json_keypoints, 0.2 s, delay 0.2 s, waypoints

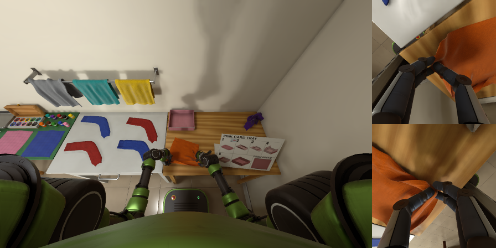R 369 -106 58, 0 0 -100, -81 -58 1, 0, tips 0 -6 142, 12 6 144, -12 6 145. L 370 132 59, -13 -16 -98, 79 -62 0, 0, tips 0 6 146, 12 -4 148, -12 -4 147. Base. Head 0 57. Camera 101 0 1020, 54 0 -84, 0 -100 0
{"right": {"points": [369.1, -105.4, 178.3, 376.8, -100.0, 58.2, 360.6, -111.7, 58.3], "thumb": [0.0, -6.3, 142.2], "index": [11.5, 6.0, 144.4], "middle": [-11.5, 6.2, 144.8]}, "left": {"points": [385.9, 151.2, 176.6, 377.9, 125.4, 59.3, 362.2, 137.8, 59.4], "thumb": [0.0, 6.4, 146.2], "index": [11.5, -4.5, 147.8], "middle": [-11.5, -4.5, 147.3]}, "base": [0.0, 0.0, 0.000], "head": [-0.001, 1.002]}

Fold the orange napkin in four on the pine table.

{"right": {"points": [341.3, -105.5, 158.3, 348.8, -100.0, 38.2, 332.6, -111.7, 38.3], "thumb": [0.0, 7.3, 135.1], "index": [11.5, -3.5, 139.6], "middle": [-11.5, -5.1, 139.5]}, "left": {"points": [355.1, 150.6, 157.4, 350.1, 127.3, 39.4, 334.0, 140.0, 39.3], "thumb": [0.0, -17.7, 132.8], "index": [11.5, 15.1, 137.9], "middle": [-11.5, 14.7, 137.5]}, "base": [-0.1, 0.0, 0.000], "head": [0.011, 1.001]}
